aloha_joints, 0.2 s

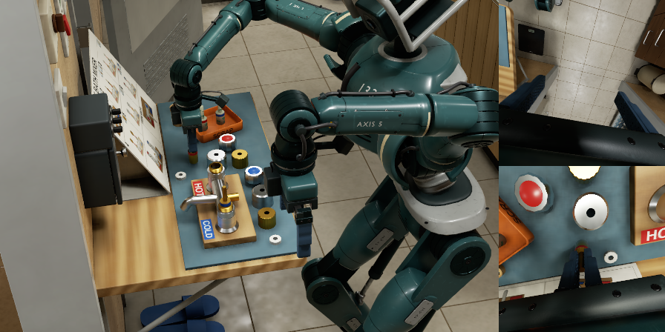R joints 100 54 -112 101 93 -75 47, 464 -272 67, 1 0 -100, 1 100 0, 9. L joints -2 135 7 81 134 -99 -1, 372 466 395, 0 0 -100, 0 100 0, 110. Torso joints 347. Base. Camera 601 1456 1263, -13 -80 -59, -98 19 -4
[-0.036, 2.354, 0.127, 1.421, 2.343, -1.731, -0.018, 1.00, 1.745, 0.934, -1.950, 1.771, 1.619, -1.317, 0.819, 0.08, 0.347, 0.000, 0.000, 0.000]

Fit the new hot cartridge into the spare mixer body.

[-0.035, 2.354, 0.127, 1.419, 2.343, -1.732, -0.019, 1.00, 1.846, 0.930, -1.948, 1.796, 1.690, -1.386, 0.831, 0.00, 0.347, 0.000, 0.000, 0.000]
